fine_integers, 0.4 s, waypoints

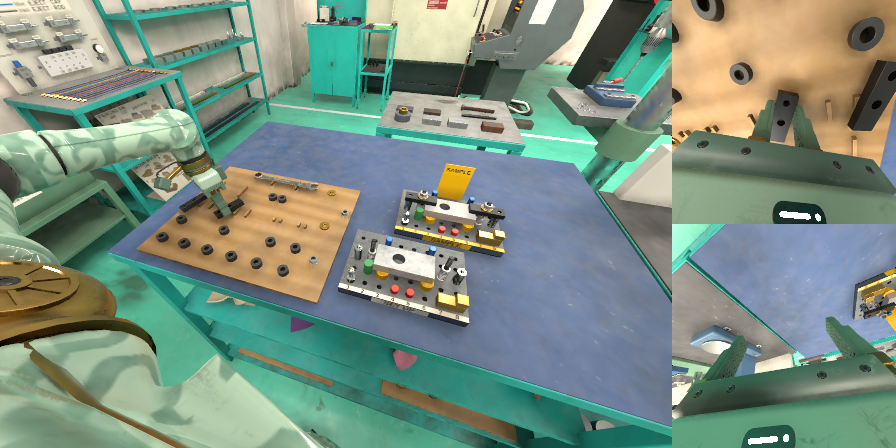R 533 -305 1059, 48 0 -87, 0 100 1, 110. L 405 561 890, 5 -15 -99, 26 96 -13, 26. Base. Camera 156 44 1324, 59 38 -71, 54 -84 0
53283,-30463,105928,35,26359,69,11000,40480,56067,89026,3945,30438,-2157,2574,0,0,0

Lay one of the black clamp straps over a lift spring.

53288,-30495,105927,35,26359,71,11000,40826,53751,95571,10442,29154,-1967,0,-13,-4,0
